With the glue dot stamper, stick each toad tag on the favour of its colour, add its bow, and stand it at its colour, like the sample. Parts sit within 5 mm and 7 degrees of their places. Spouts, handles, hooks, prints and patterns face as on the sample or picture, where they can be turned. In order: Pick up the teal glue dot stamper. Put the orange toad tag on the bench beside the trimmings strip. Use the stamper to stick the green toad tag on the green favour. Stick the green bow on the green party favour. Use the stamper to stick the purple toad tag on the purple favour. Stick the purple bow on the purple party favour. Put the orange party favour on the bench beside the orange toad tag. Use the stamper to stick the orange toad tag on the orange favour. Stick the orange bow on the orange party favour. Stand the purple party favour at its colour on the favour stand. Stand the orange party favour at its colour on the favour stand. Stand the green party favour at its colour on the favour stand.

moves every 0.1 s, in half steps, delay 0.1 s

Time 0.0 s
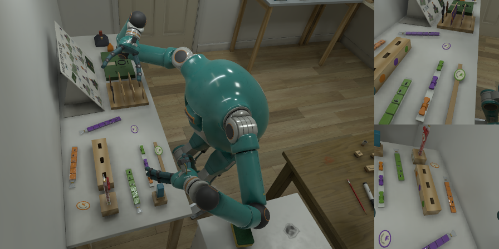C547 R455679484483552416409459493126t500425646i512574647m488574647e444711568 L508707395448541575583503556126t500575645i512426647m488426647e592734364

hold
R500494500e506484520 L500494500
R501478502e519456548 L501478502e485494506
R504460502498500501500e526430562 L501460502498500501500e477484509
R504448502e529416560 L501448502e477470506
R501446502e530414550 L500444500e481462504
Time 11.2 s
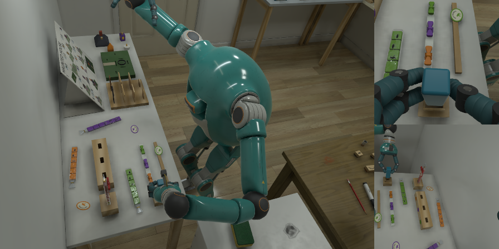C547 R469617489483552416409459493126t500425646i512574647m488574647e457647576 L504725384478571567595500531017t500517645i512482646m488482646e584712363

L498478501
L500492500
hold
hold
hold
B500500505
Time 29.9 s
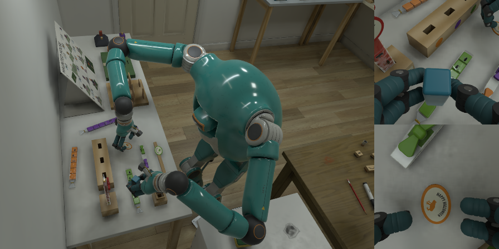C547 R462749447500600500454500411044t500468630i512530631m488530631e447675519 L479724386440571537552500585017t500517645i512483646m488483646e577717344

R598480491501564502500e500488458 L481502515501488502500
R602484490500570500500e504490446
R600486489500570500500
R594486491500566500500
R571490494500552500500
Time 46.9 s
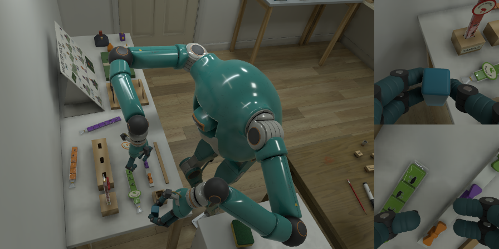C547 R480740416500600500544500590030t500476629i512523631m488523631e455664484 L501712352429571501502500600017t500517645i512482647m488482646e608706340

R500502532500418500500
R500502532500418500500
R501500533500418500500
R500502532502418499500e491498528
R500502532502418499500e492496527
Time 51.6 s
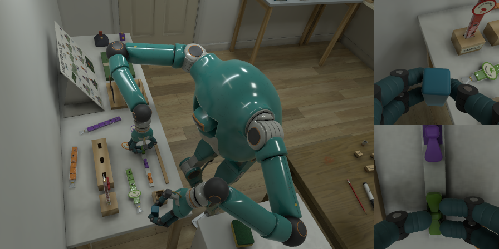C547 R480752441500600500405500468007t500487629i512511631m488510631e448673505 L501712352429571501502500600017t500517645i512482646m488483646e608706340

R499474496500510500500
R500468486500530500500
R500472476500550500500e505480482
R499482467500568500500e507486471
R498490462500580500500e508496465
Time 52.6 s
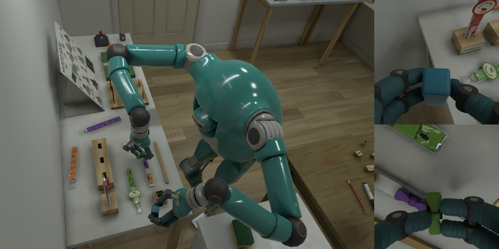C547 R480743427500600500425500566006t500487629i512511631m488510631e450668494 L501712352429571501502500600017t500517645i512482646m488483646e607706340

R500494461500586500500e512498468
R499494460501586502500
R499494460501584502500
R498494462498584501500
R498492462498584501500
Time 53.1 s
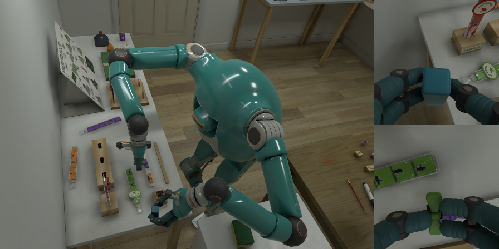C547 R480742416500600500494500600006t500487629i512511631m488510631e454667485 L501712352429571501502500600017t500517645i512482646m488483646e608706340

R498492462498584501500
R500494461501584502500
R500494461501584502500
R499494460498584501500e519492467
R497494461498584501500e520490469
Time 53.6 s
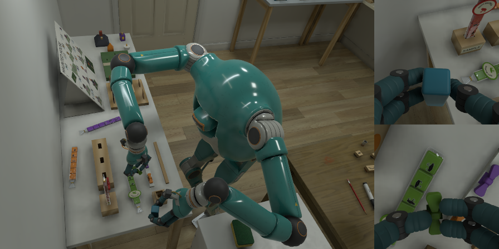C547 R479740407500600500560500580006t500487629i512511631m488510631e458667477 L501712352429571501502500600017t500517645i512482646m488483646e608706340

R498492462500584500500e522492468
R500490461500584500500
R500494461498584501500
R497494461499584503500
R497494461500584500500
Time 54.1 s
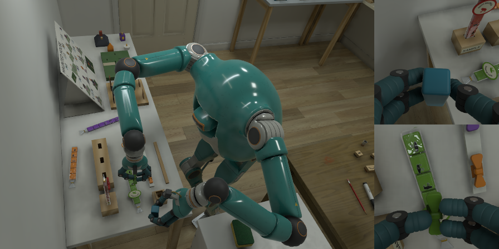C547 R479738395500600500600500506006t500487629i512511631m488510631e464665468 L501712352429571501502500600017t500517645i512482646m488483646e608706340

R500494461500584500500
R500494461498584501500
R500492461499584503500
R498492462498584501500
R498494462500582500500
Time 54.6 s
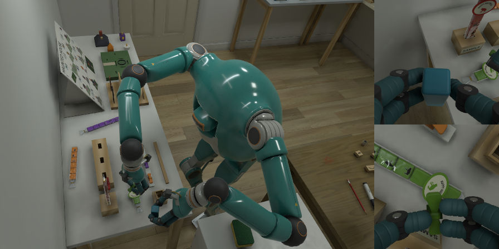C547 R479736385500600500575500434006t500487629i512511631m488510631e472665459 L501712352429571501502500600017t500517645i512482646m488483646e608706340

R499496467500570500500t500505498i500493496m500493496
R500496476498550501500
R498496487498530501500
R499498496
hold
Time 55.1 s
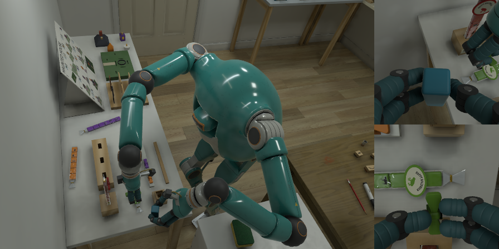C547 R478735378500600500535500407006t500487629i512510631m488510631e479666453 L501712352429571501502500600017t500517645i512482646m488483646e608706340

R500500500500500500500
hold
hold
R506518501
R512538504
R518556505
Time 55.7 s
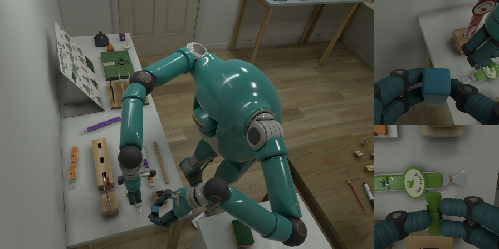C547 R479737378500600500535500406006t500487629i512510631m488510631e479667452 L501712352429571501502500600017t500517645i512482646m488483646e608706340

R519562506
R512552504
R506538501
R501526502
R500520500
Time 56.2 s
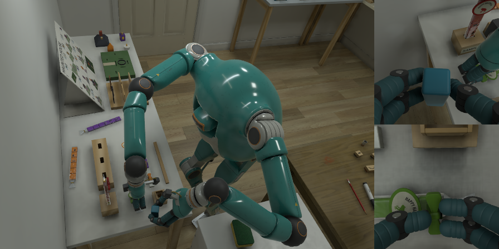C547 R482750379500600500535500406006t500487629i512510631m488510631e479674452 L501712352429571501502500600017t500517645i512482646m488483646e608706340

R500512500
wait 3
R500504500t500504499i500496498m500496498
R500500500t500501499i500498499m500498499
Rt500499500i500501500m500501500
Rt500498500i500502500m500502500
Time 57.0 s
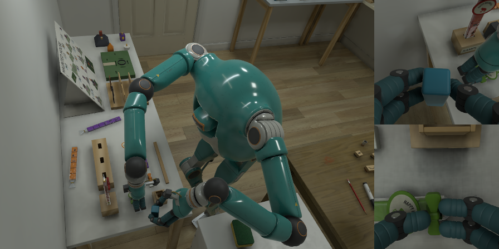C547 R482751379500600500535500406007t500485629i512510631m488509630e479675452 L501712352429571501502500600017t500517645i512482646m488483646e608706340

Rt500496500i500504500m500504500
Rt500496500i500504500m500504500
R498498504t500498500i500505500m500505500
R497498509
R497500509
R496500508
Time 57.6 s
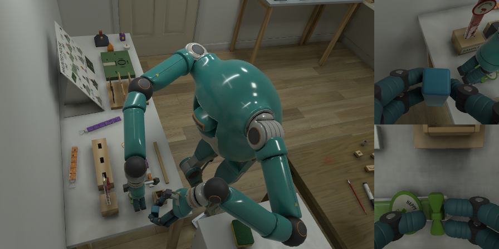C547 R482751380500600500535500406016t500482629i512516631m488515630e478674453 L501712352429571501502500600017t500517645i512482646m488483646e608706340

hold
hold
R502498496
R503494493
R504488495m500501500
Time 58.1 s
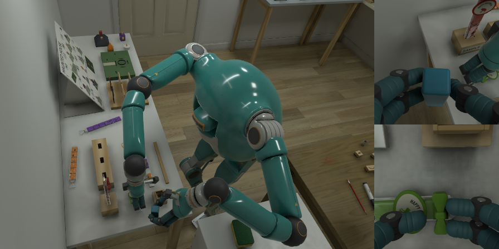C547 R482751381500600500535500406017t500482629i512517631m488516630e477674453 L501712352429571501502500600017t500517645i512482646m488483646e608706340

R502484496
hold
R500496500
hold
hold
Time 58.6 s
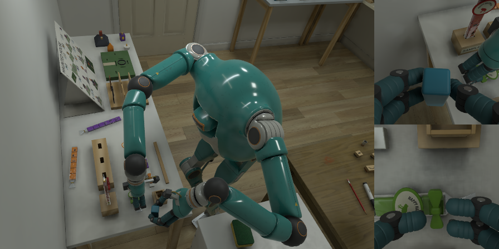C547 R482749380500600500535500406018t500482629i512517631m488517630e478673453 L501712352429571501502500600017t500517645i512482646m488483646e608706340

R499500503t500504500i500496500m500496500
R496500505t500505500i500495500m500495500
R495500506i500495500
R496500508t500504500i500495500m500495500
R497502507i500495500m500495500
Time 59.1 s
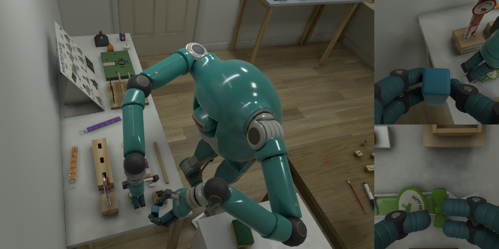C547 R481749381500600500535500406009t500486629i512512631m488512630e477672454 L501712352429571501502500600017t500517645i512482646m488483646e608706340

R497500507t500503500i500495500m500495500
Rt500503500i500495500m500495500
R498500501t500504500i500495500m500495500
R500504500t500504500i500497500
R500510500t500504500
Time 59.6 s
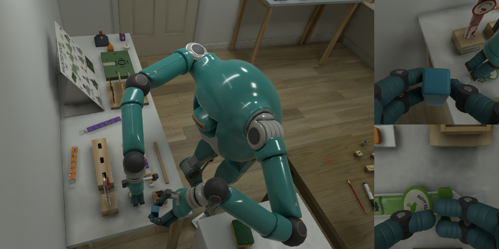C547 R481749382500600500535500406000t500491629i512505631m488505631e475672455 L501712352429571501502500600017t500517645i512482646m488483646e608706340

R500512500t500501499i500498499m500498499
R502512499t500506496i500494497m500494497
R503516501t500511491i500489493m500489493
R503520501t500515489i500487491m500487492
Rt500510493i500492495m500492495
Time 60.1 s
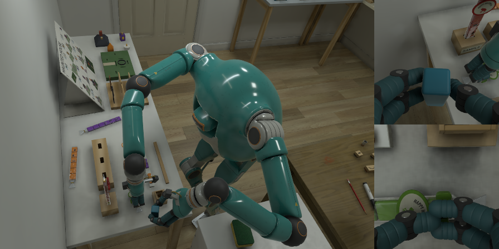C547 R481751382500600499535499406000t500495627i512501628m488501628e476673454 L501712352429571501502500600017t500517645i512482646m488483646e608706340

R501514502t500512492i500490495m500491495
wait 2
R502522503
R502530503
R502532503
hold
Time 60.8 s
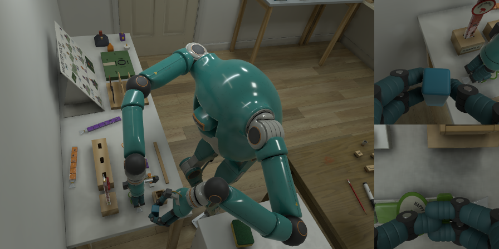C547 R481752382500600499535499406000t500496626i512498626m488499626e476674454 L501712352429571501502500600017t500517645i512482646m488483646e608706340

R502530503504500499500
hold
hold
R503536505
R505540507
R506542508
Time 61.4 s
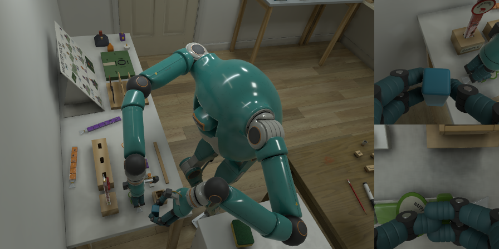C547 R481752382500600499535499406000t500496625i512498625m488498625e476674454 L501712352429571501502500600017t500517645i512482646m488483646e608706340

Ri500493498m500493498
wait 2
R503530508t500510496i500495500m500495500
R502520506t500508497i500496501m500497501
R501512504t500506498i500497501
R499504503t500505498i500499501m500499501
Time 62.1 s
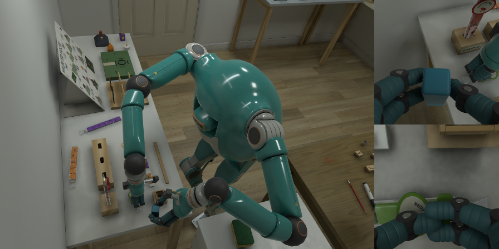C547 R481752382500600499535499406000t500496626i512498626m488499626e475674454 L501712352429571501502500600017t500517645i512482646m488483646e608706340

R500498500t500505498
R499492498t500504498i500499500m500499500
R499486498t500503499i500499500
R500482500i500499500m500499500
R500488500t500502499
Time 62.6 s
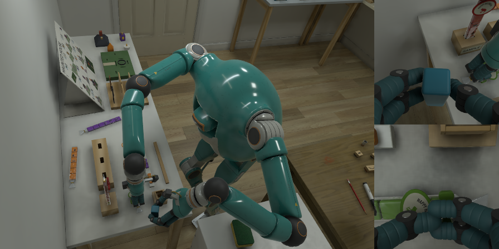C547 R481750382500600500535500406000t500495627i512501629m488501629e476673454 L501711352429571501502500600017t500517645i512482646m488483646e608706340

Rt500501500i500500499m500501500
Rt500499501i500502501m500502501
Rt500498501i500502501
Rt500499500
Ri500501500
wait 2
R501502497
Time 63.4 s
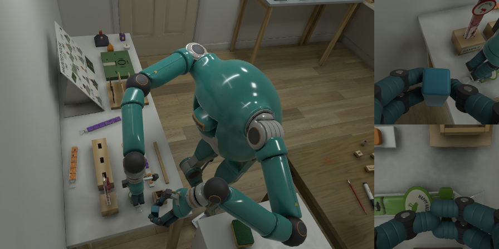C547 R481748382500600500535500406000t500494628i512503630m488503630e476672454 L501712352429571501502500600017t500517645i512482646m488483646e608706340

R502502496t500495501i500505501m500505501
R503502493t500488502i500513501m500513501
R503500493t500486502i500516501m500513500
R503500493t500489501m500513500
R503500493t500494500
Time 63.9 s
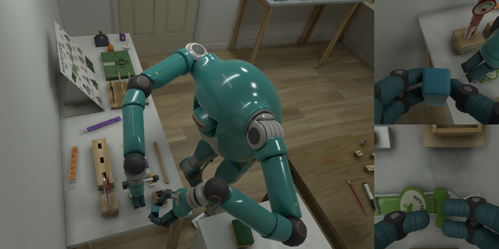C547 R482748381500600500535500406014t500483630i512515631m488514630e477672453 L501712352429571501502500600017t500517645i512482646m488483646e608706340

hold
R502502499
R502508499i500501500
R500514500
R500514500
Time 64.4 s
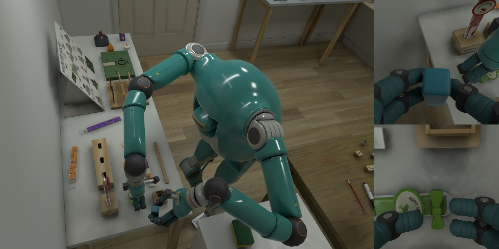C547 R482749380500600500535500406024t500479630i512520631m488520631e478673452 L501712352429571501502500600017t500517645i512482646m488483646e608706340

R498512501
R497506507
R495502513
R495500513
R495500511
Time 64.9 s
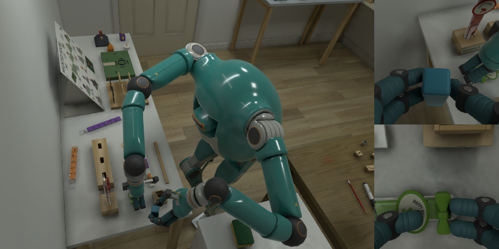C547 R481751382500600500535500406024t500479630i512520631m488520631e477674453 L501712352429571501502500600017t500517645i512482646m488483646e608706340

R497500507
hold
R502498496
R503496491
R505490489
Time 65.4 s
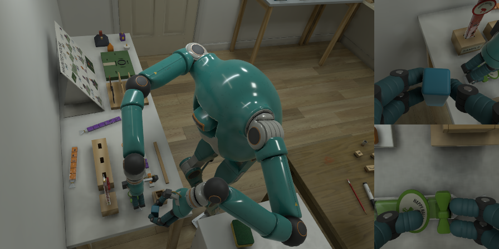C547 R481751382500600500535500406024t500479630i512520631m488520631e476673454 L501712352429571501502500600017t500517645i512482646m488483646e608706340

R504484492
R502488496
hold
hold
R499484506500498500500t500496500i500504500m500504500
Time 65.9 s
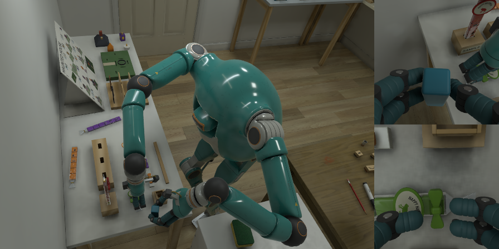C547 R482749381500600500535500406024t500479630i512520631m488520631e477673453 L501712352429571501502500600017t500517645i512482646m488483646e608706340

R497472517500492500500t500490500i500510500m500510500 L499500503
R490476548500476500500 L490502517500504500500
R486492582500460500500 L476504536500510500500
R482500600500450500500 L459508560500516500500
R482500605501448497500 L445510579500522500500e424518496
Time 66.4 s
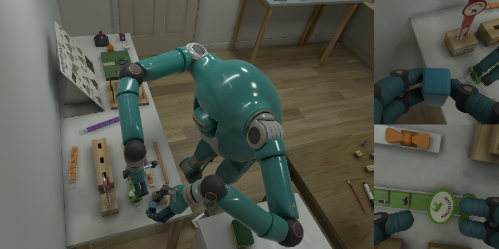C547 R480744391499600500550500414042t500470630i512529631m488529631e469667462 L499712356429571504505500600017t500517645i512482646m488483646e605707340

R485500605501448497500e448476587 L439512588500526500500e411522501
R485500605502448499500 L439512591500526500500e410520507
R484496603502448499500 L440510593500526500500e409518512
R484500603502448499500 L440512593500526500500e407520520
R484500603502450499500 L439510591500526500500
